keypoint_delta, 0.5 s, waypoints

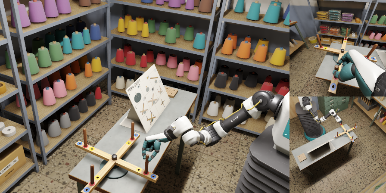R 61 883 900, -28 83 -48, -86 0 51, 4, tips 16 33 124, 16 59 126, 6 44 65, -10 42 58, -21 41 53. Base. Camera 1044, 3 52 85, 100 -6 0

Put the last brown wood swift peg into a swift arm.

R500500501497500502505500497t500507498i501494498m500500501r500500500l500500499 B500500500
